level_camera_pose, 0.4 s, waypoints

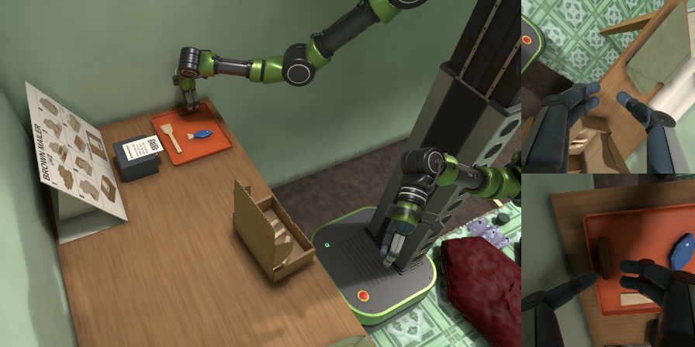R -219 966 1158, 1 100 -1, 47 -1 -88, 27, tips 0 -22 129, 12 22 130, -12 22 130. L 348 842 475, -16 91 -39, -34 -42 -84, 23, tips 0 21 146, 12 -20 147, -12 -20 147. Base. Camera 1019, 4 76 65, 100 -5 0
R445741539501600499547499412027t500500500i500500500m500500500 L587710369484591461466458416023t500500500i500500500m500500500 B500500500

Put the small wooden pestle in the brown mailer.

R446752538500600499547499412028t500499501i500500501 Li500499500m500499500
